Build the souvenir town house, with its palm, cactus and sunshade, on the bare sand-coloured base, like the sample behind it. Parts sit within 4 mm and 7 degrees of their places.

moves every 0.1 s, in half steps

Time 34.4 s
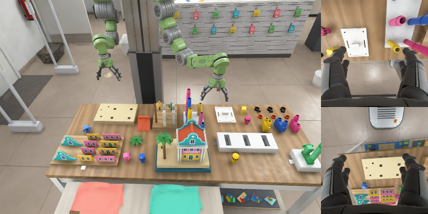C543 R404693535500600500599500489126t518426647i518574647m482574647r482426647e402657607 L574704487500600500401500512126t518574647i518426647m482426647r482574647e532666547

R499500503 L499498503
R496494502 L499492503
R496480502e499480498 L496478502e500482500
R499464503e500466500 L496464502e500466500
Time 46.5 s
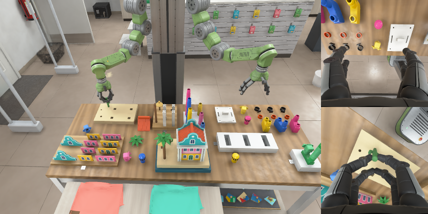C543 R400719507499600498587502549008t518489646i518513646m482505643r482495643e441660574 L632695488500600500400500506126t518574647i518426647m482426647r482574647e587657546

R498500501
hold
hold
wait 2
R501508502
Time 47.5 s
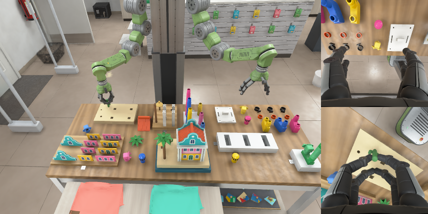C543 R400723507499600498587502549008t518489646i518513646m482505643r482495643e441661574 L632695488500600500400500506126t518574647i518426647m482426647r482574647e587657546

hold
hold
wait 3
R500500504
hold
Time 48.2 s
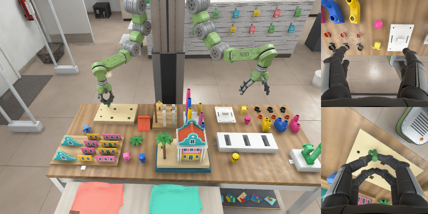C543 R400723507499600498587502549008t518489646i518513646m482505643r482495643e441661574 L632695488500600500400500506126t518574647i518426647m482426647r482574647e587657546

hold
R501498502t500512494i500482492m500489494r500511494
Rt500504498i500494498m500496498r500504498
R499496503t500499500i500501500m500501500r500499500
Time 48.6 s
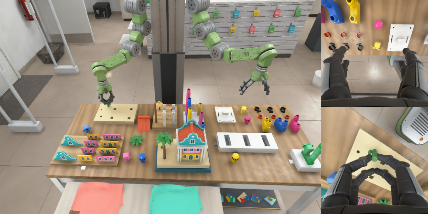C543 R400723507499600498587502549009t518488646i518514646m482506643r482494643e441661574 L632695488500600500400500506126t518574647i518426647m482426647r482574647e587657546

Rt500499500m500501500r500499500
R498496501t500499500i500502500m500502500r500498500
Rt500498500i500502500m500502500r500498500
Rt500494500i500506500m500507501r500493501
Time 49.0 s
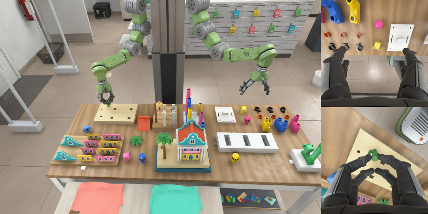C543 R400723507499600498587502549014t518487646i518516646m482508643r482492643e441661574 L632695488500600500400500506126t518574647i518426647m482426647r482574647e587657546

Rt500492500i500507500m500510502r500490502
Ri500505500m500510502r500490502
Ri500502500m500508502r500492502
hold
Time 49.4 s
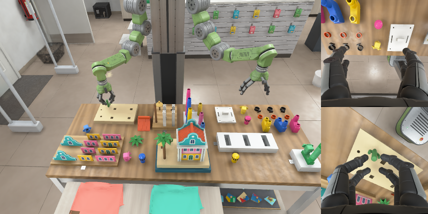C543 R400723507499600498587502549027t518479646i518522646m482519646r482481646e441661574 L632695488500600500400500506126t518574647i518426647m482426647r482574647e587657546

Rt500501500i500499500
R499490503t500503499i500496499m500496499r500504499
R499480503t500501500i500499500m500500501r500500501
R499468503
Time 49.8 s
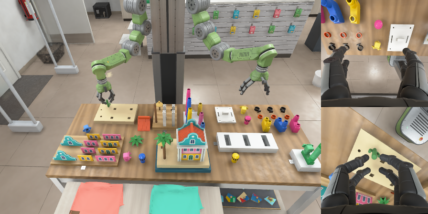C543 R400720507499600497587502549023t518481646i518520646m482518646r482482646e441660574 L632695488500600500400500506126t518574647i518426647m482426647r482574647e587657546

R504460503500504500500m500502501r500498501
R542462498498528501500
R587470493496558505500
R616480491492574507500
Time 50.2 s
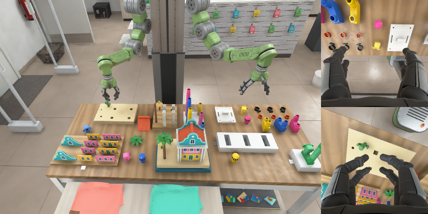C543 R409713506496600496596505528025t518480646i518520646m482520647r482480647e446660577 L632695488500600500400500506126t518574647i518426647m482426647r482574647e587657546

R627484490490580508500
R628488492489580506500
R625490491488578502500
R623494487487566501500
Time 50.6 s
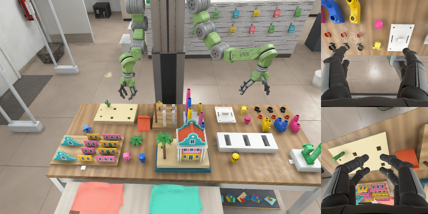C543 R440709503486599492592510462025t518480646i518520646m482520647r482480647e453664583 L632695488500600500400500506126t518574647i518426647m482426647r482574647e587657546

R623496487489554501500
R623500487489552501500
R625504486487556501500
R622508486486558499500
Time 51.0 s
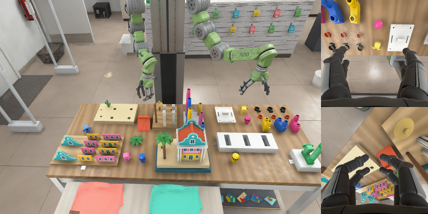C543 R468710500480598490568507427025t518480646i518520646m482520647r482480647e458666579 L632695488500600500400500506126t518574647i518426647m482426647r482574647e587657546

R616510487484558500500e537500464
R586510491486544499500
R553512496492526498500
R521520497496512497500
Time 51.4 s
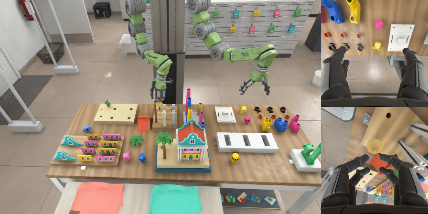C543 R484713497477597488545500411025t518480646i518520646m482520647r482480647e465667573 L632695488500600500400500506126t518574647i518426647m482426647r482574647e587657546

R503524501
R496522502
R498518501
hold
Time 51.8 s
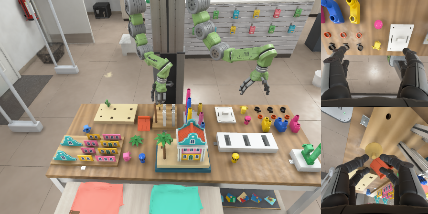C543 R484718497477597488545500410025t518480646i518520646m482520647r482480647e465668573 L632695488500600500400500506126t518574647i518426647m482426647r482574647e587657546

R499502503
hold
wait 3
R496498502
hold
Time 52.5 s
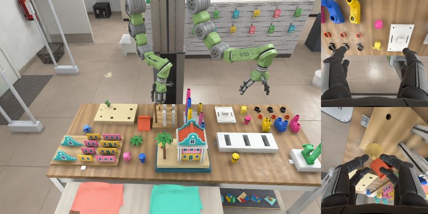C543 R484717497477597488545500411025t518480646i518520646m482520647r482480647e465668574 L632695488500600500400500506126t518574647i518426647m482426647r482574647e587657546

hold
R496504502t500502501i500499501m500497500r500503500
R496506502t500504501i500493501m500494500r500506500
R497504504t500505500i500493500
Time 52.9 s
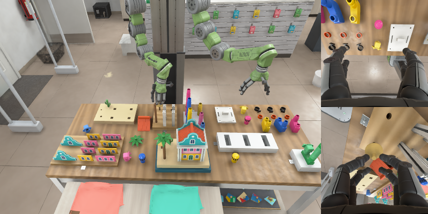C543 R484718497477597488545500411019t518482647i518518647m482517647r482483647e465669574 L632695488500600500400500506126t518574647i518426647m482426647r482574647e587657546

Rt500506500m500494500r500506500
Rt500502499i500497499m500498499r500502499
Rt500506498i500491497m500491497r500509497
Rt500503500i500498500m500498500r500502500
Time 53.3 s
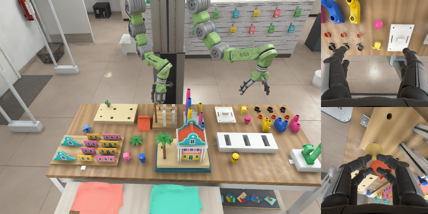C543 R484719498477597488545500411010t518486646i518513646m482512646r482488646e465669574 L632695488500600500400500506126t518574647i518426647m482426647r482574647e587657546

Rt500504499i500495498m500494498r500506498
Rt500510496i500487494m500488495r500512495
R498490501t500516492i500477488m500480489r500520489
R498476501m500482490r500518490
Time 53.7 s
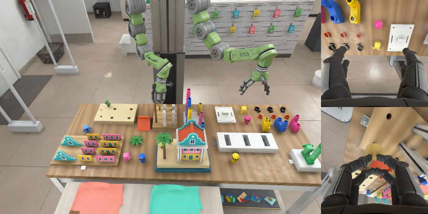C543 R484718498477597488545500411007t518489646i518511646m482506644r482494644e465669574 L632695488500600500400500506126t518574647i518426647m482426647r482574647e587657546

R497462504t500516493i500477489m500482491r500518491
R490454503
R454462503
R413476504
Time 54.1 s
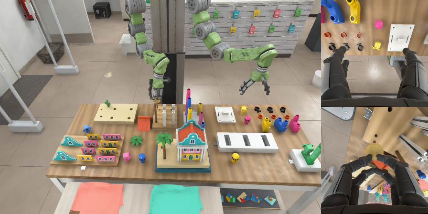C543 R480710498477597488545499411006t518489646i518511646m482505644r482495644e463666574 L632695488500600500400500506126t518574647i518426647m482426647r482574647e587657546

R391486505
R384492504
R382494505
R384494504
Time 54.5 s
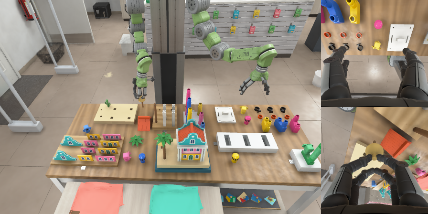C543 R452707499478597488545499411006t518489646i518511646m482505644r482495644e457667579 L632695488500600500400500506126t518574647i518426647m482426647r482574647e587657546

R385494506
R385496506e481496503
R384496504e483494498
R382498505e479496491
